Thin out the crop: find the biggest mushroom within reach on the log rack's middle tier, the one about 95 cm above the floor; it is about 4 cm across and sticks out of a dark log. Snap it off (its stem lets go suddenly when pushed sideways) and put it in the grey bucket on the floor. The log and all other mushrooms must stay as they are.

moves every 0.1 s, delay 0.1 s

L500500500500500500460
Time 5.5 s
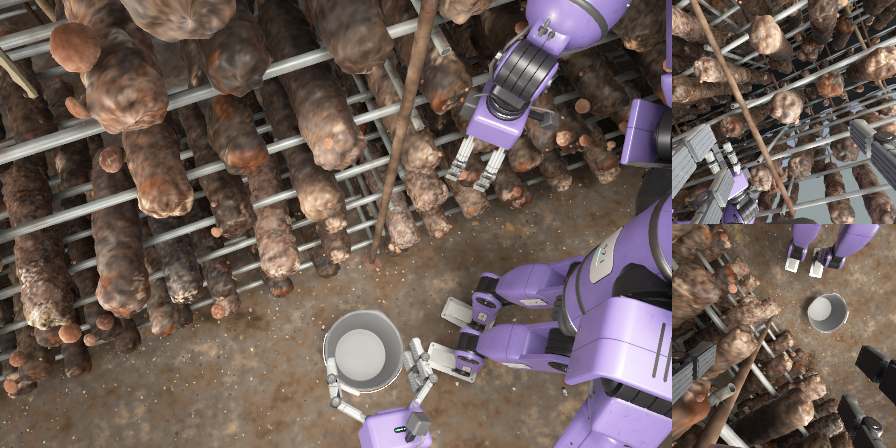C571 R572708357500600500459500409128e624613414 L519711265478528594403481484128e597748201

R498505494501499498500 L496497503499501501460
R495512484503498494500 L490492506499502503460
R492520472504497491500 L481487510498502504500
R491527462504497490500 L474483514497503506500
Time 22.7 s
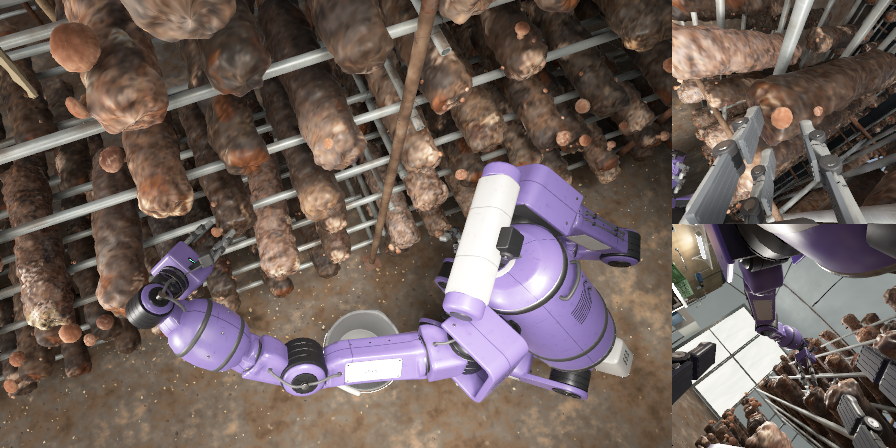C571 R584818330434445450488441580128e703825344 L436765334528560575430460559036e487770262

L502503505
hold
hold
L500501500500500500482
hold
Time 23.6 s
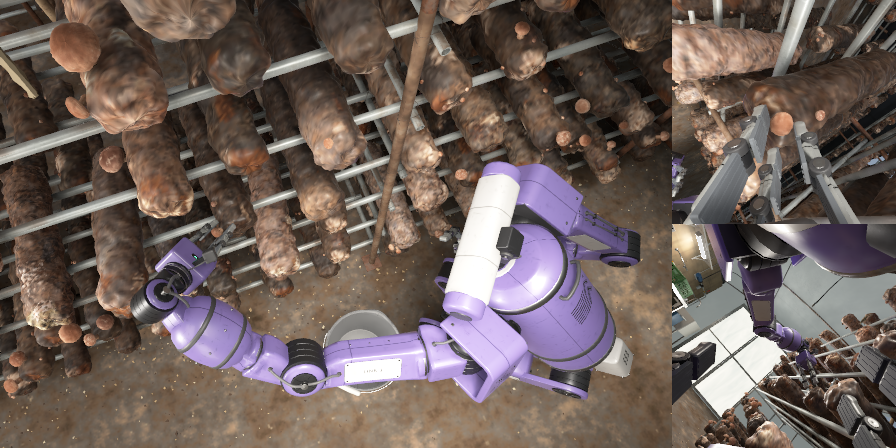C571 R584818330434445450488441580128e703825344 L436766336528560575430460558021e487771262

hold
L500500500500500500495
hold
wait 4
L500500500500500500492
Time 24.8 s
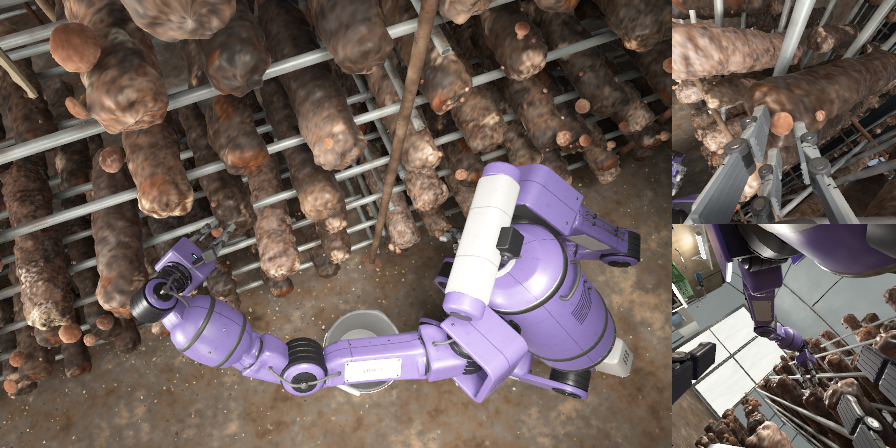C571 R584818330434445450488441580128e703825344 L436766336529561574430460559021e487771263

L499500502495507499500
L501500502496506499500
hold
hold
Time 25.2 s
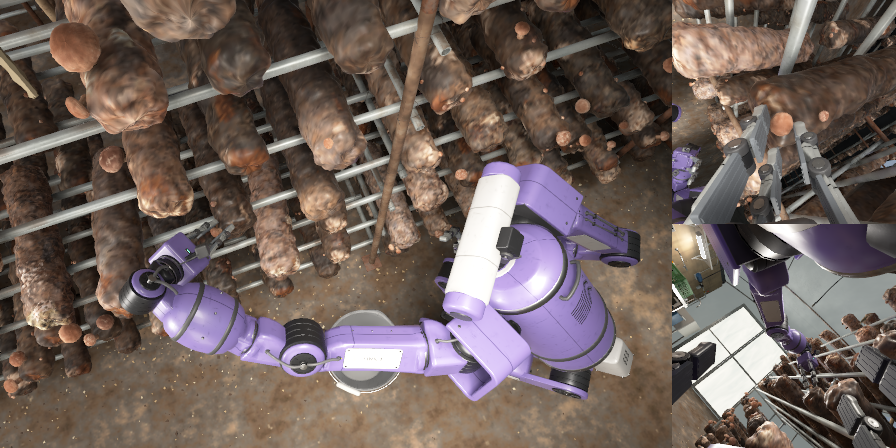C571 R584818330434445450488441580128e703825344 L436766336535564568434465567021e487763272

L500501500
hold
L501501501
L501500501499501501500
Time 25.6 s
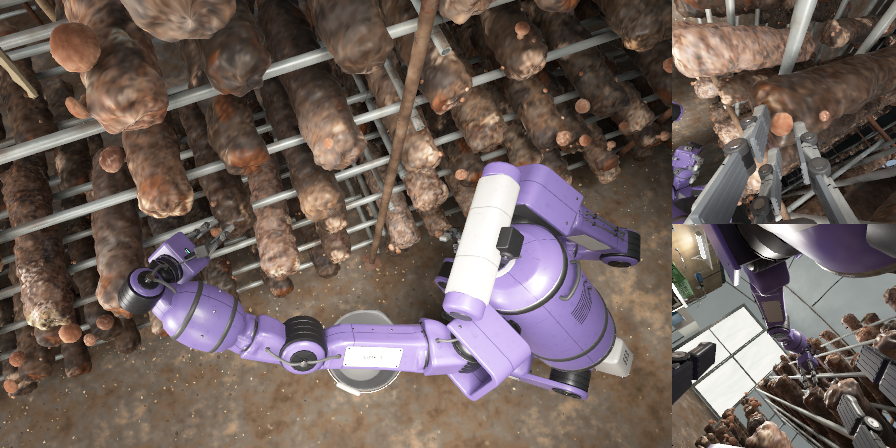C571 R584818330434445450488441580128e703825344 L436766336536564568434465567020e487762273

L501501501498502502500
L501501501497505504500
L501500502496507506500
L502500502496508507500
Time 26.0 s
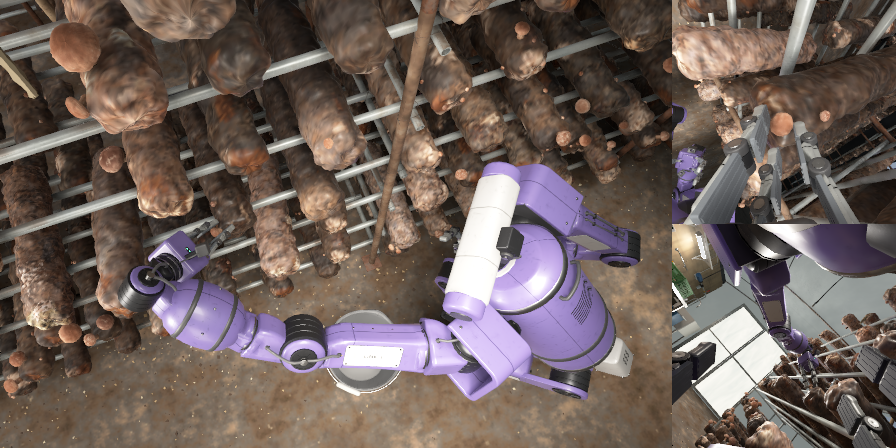C571 R584818330434445450488441580128e703825344 L436766336536567565438465570021e488759276

L501501502497506506500
hold
hold
L500502501502499501490
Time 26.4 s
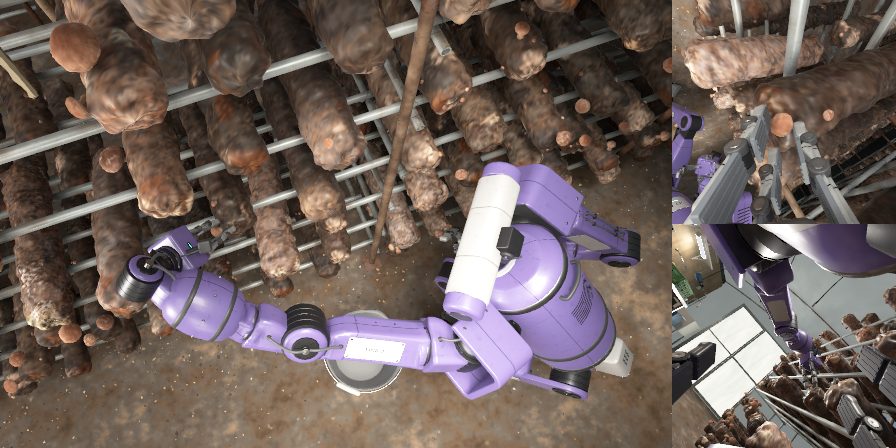C571 R584818330434445450488441580128e703825344 L436766336536571561444464575020e488756278

L501502501503497502500e496517477
L501502500504497502500
R500500500 L502501500505496501500
L503501499506495501500
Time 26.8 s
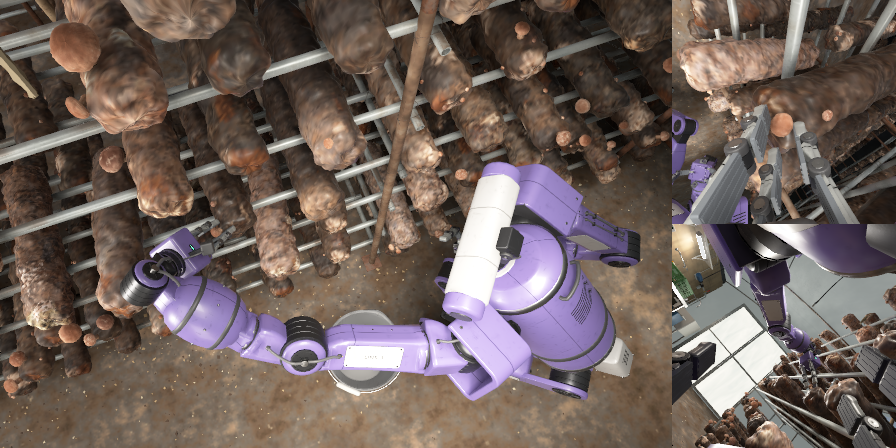C571 R584818330434445450488441580128e703825344 L436766336532569565441461571020e487763269

L502501499506495501500
L502502498506495501500
L501502498506495501500
L501502497506495501500
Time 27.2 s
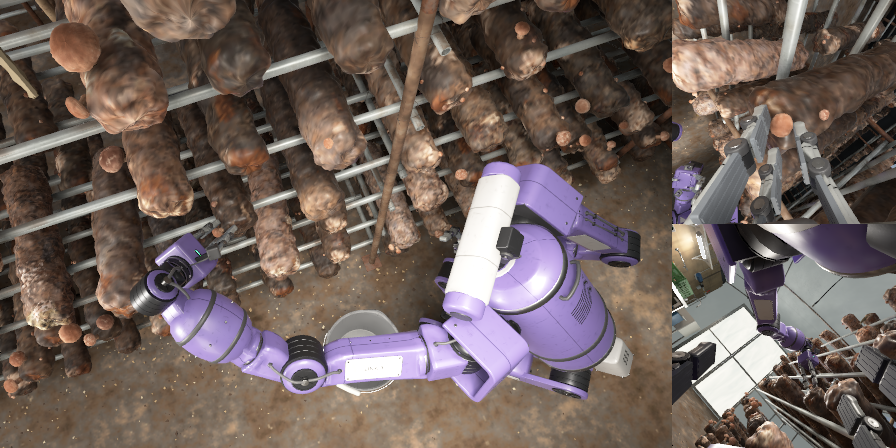C571 R584818330434445450488441580128e703825344 L437767336525565572437455563020e487770260

L501502497505495500500
hold
hold
hold
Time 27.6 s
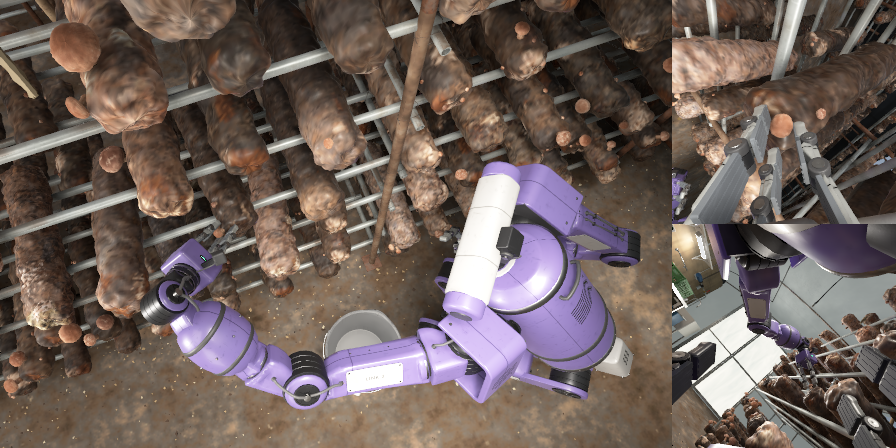C571 R584818330434445450488441580128e703825344 L437767336521562576434452558020e488773255

L497501500497504500500
L495500502492509499500
L495500505491511499500
L497499505491510500500
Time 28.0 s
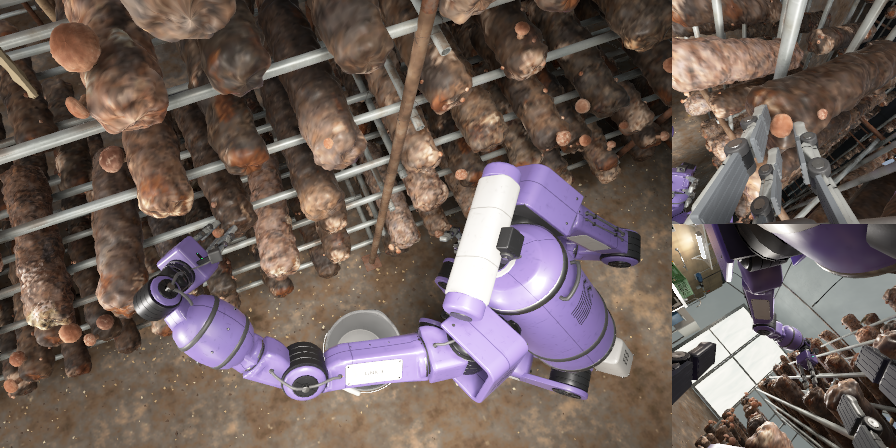C571 R584818330434445450488441580128e703825344 L436767336527565571437456564020e487768262

L499499504494507500500
hold
hold
hold
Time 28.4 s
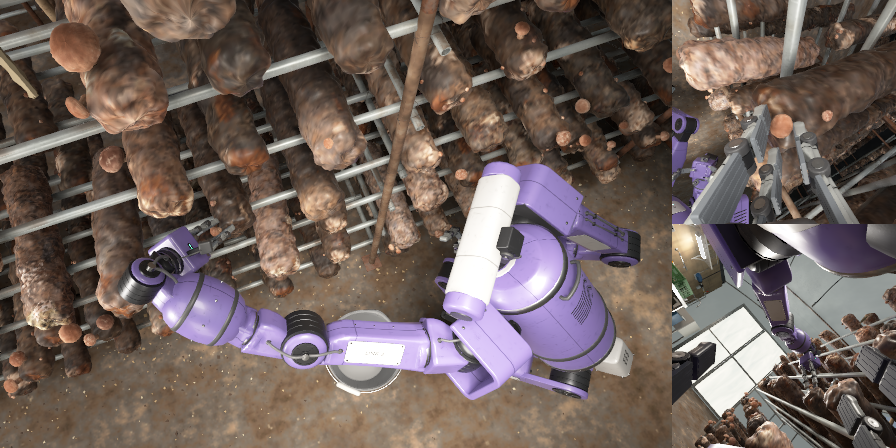C571 R584818330434444450488441580128e703825344 L435766337534570563443462573020e488758275

hold
L501502501506496501500
L500502501512491501500
L500501499515488500500
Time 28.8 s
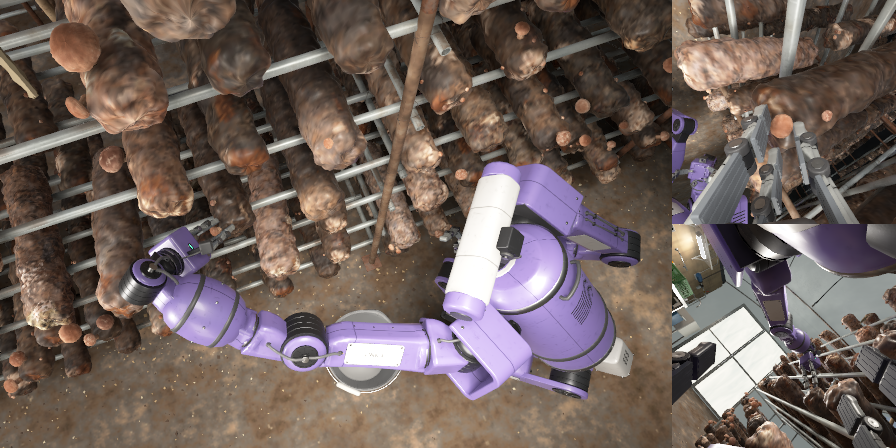C571 R584818330434444450488441580128e703825344 L436766337532569566441460570020e487762271

L500499500515488500500
L500499501513489500500
L499498501510493500500
L498497503502500500500
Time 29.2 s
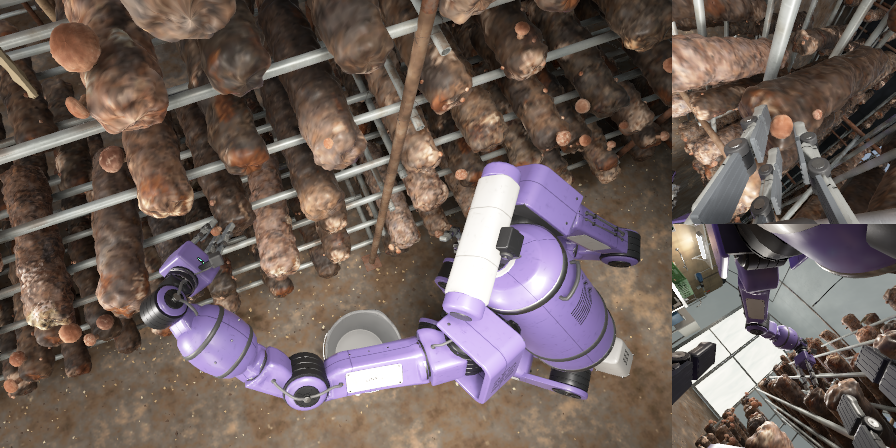C571 R584818330434445450488441580128e703825344 L436767337518554582430448549020e489778252

L497496504495507499500
L497496506491512499500
L499498505490513499500
L501499504493508499500
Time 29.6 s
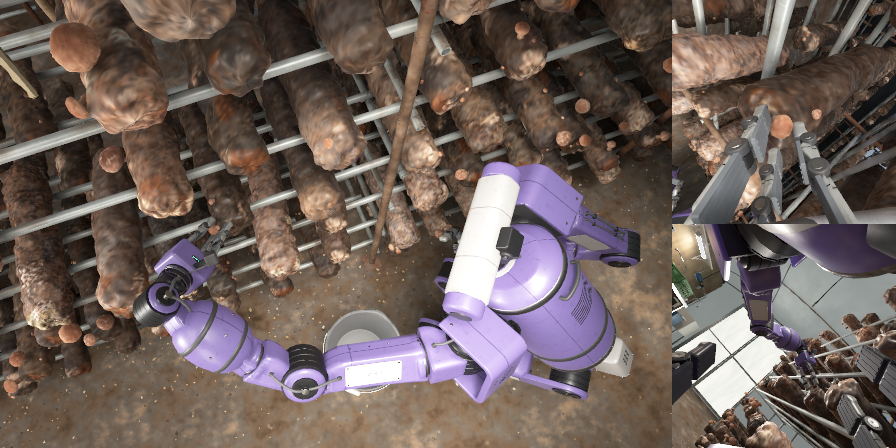C571 R584818330434445450488441580128e703825344 L434766337528559576436453560020e487767267

hold
L501501501
hold
R498500501
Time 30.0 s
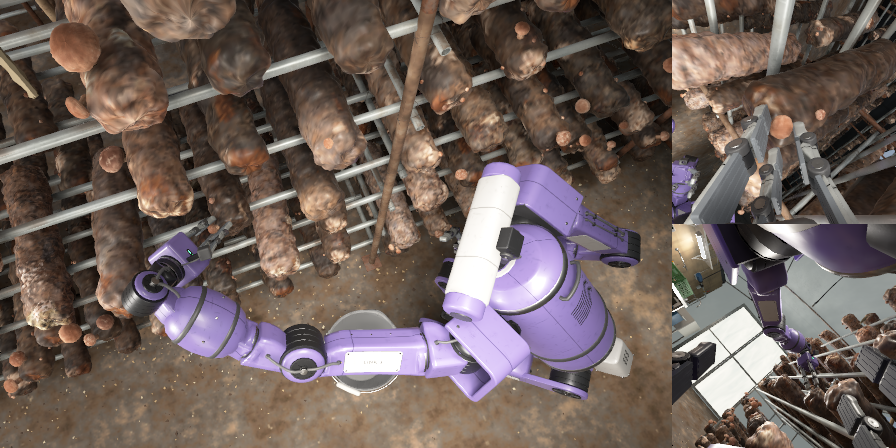C571 R584818330434445450488441580128e703825344 L434766338531561573437456564019e487765269

R488502503498499497500 L501501502
R476504507495498493500
R464505510492497490500
R454506510490498487500
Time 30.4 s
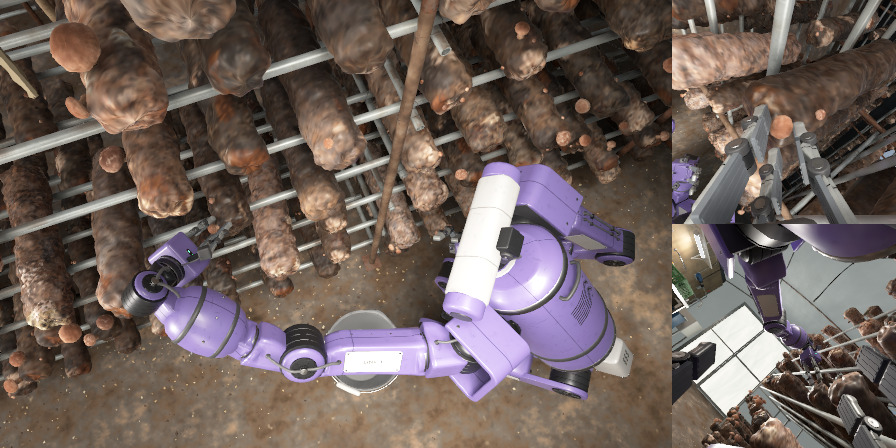C571 R576819332431447451483446583128e698833349 L434766338531561573438456564019e487765269

R449508509489500486500
R448508507489502486500
R448508504490504485500
R448507502490506485500
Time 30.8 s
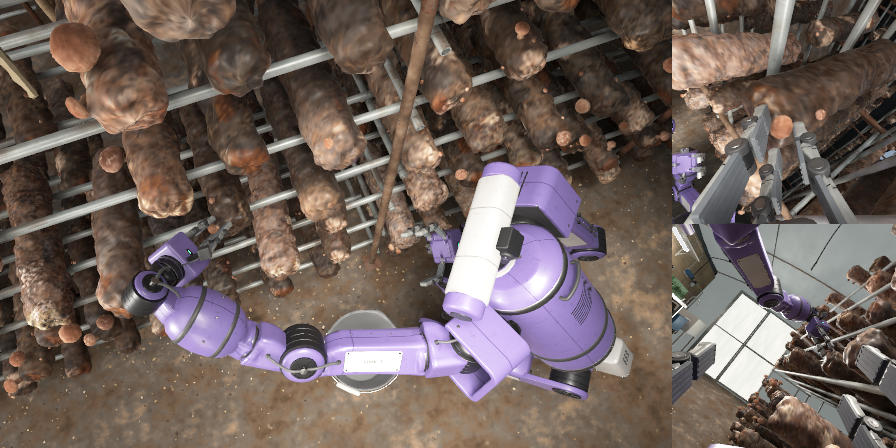C571 R557822335423452457474463589128e688844354 L434766338531561573438456564019e487765269

R448507500491508486500
R448507498492509486500
R448505496493511487500
R448503495495512487500e439529535
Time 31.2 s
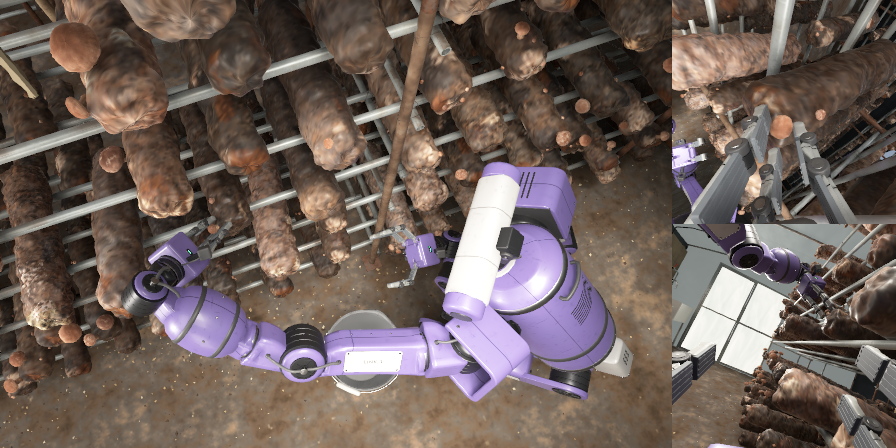C571 R532825334410466474479482596128e667860363 L434766338531561573438456564019e487765269

R449502494497513487500e429527531
R449502493499513488500
R449499493502513489500
R449496493504512489500
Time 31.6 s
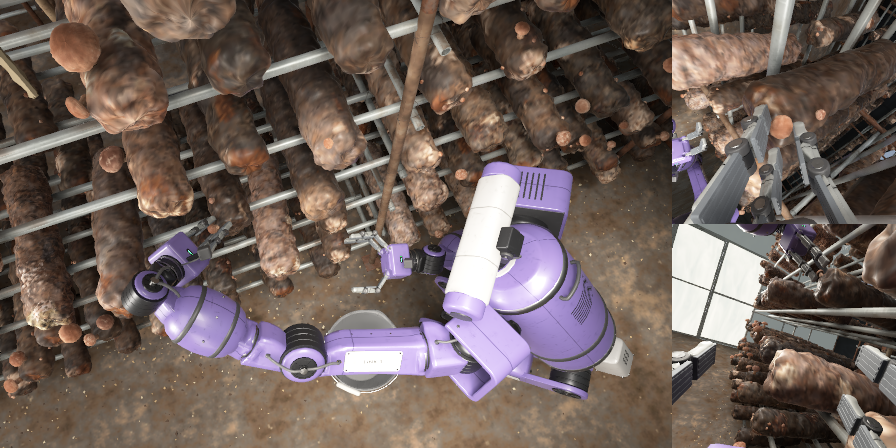C571 R509825332402481493495489599128e636870368 L434766338531561573438456564019e487765269

R449493494507511489500
R450491496509511490500
R450488498510511491500
R451485499511511492500
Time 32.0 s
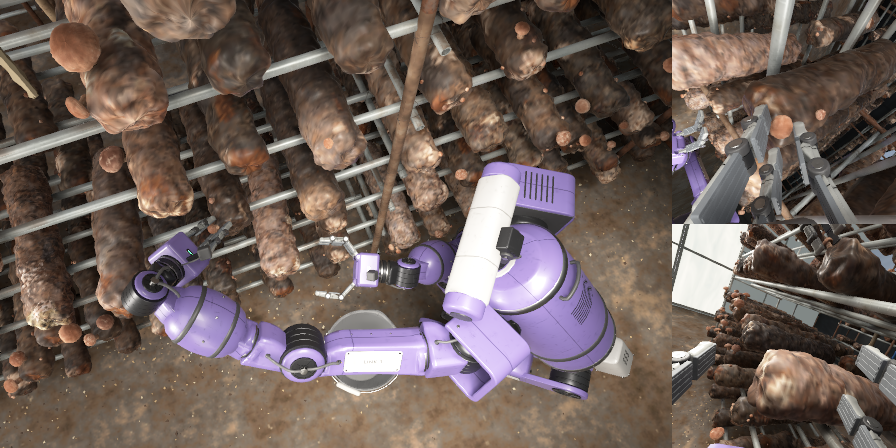C571 R487822330401495509510478597128e606871359 L434766338531561573438456564019e487765269

R454483501512512493500
R458482503513512495500
R463481503512513497500
R467480504512514498500
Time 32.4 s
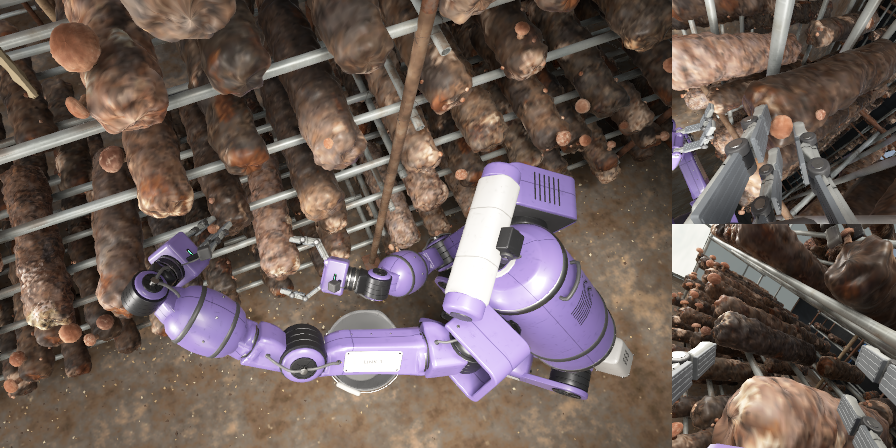C571 R470815330403500524522462590128e587866351 L434766338531561573438456564019e487765269

R471479504511514499500
R475478505510514500500
R480478505509515502500e469478489
R484479506508515504500
